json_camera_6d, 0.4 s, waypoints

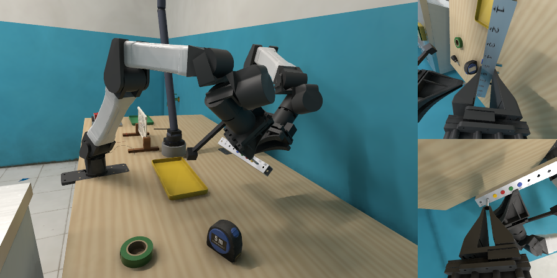R 96 39 565, 59 48 66, -38 -55 74, 9. L 108 32 662, -58 80 -15, 56 53 64, 25. Camera 384, 8 -94 -33
{"right": {"position": [0.096, 0.039, 0.565], "rotation": [-0.717, 0.682, 0.145, -0.378, -0.555, 0.741], "gripper": 0.009}, "left": {"position": [0.108, 0.032, 0.662], "rotation": [-0.589, -0.283, 0.757, 0.561, 0.531, 0.635], "gripper": 0.025}}

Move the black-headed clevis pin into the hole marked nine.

{"right": {"position": [0.100, 0.042, 0.570], "rotation": [-0.716, 0.683, 0.141, -0.378, -0.550, 0.744], "gripper": 0.006}, "left": {"position": [0.108, 0.032, 0.663], "rotation": [-0.591, -0.285, 0.755, 0.558, 0.532, 0.637], "gripper": 0.015}}
